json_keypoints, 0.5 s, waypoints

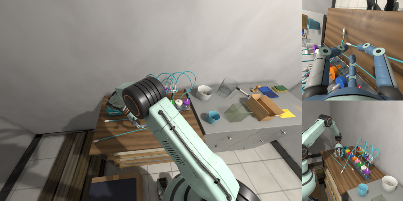R 395 198 909, -21 -69 -70, 20 67 -72, 27, tips 0 -21 146, 18 11 146, -19 11 147. Base. Head -6 50. Camera 47 202 1552, 64 -7 -77, -11 -99 0
{"arm": {"points": [420.9, 280.0, 992.6, 390.5, 182.2, 925.8, 399.8, 213.2, 892.4], "thumb": [0.0, -21.2, 146.5], "index": [18.4, 10.5, 146.5], "middle": [-18.6, 10.5, 146.6]}, "base": [0.0, 0.0, 0.000], "head": [-0.105, 0.872]}

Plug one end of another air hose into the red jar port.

{"arm": {"points": [390.1, 223.4, 951.5, 408.0, 122.4, 884.9, 402.3, 154.6, 851.1], "thumb": [0.0, -21.1, 146.4], "index": [17.9, 10.5, 146.5], "middle": [-18.1, 10.5, 146.7]}, "base": [-0.2, -0.2, 0.000]}
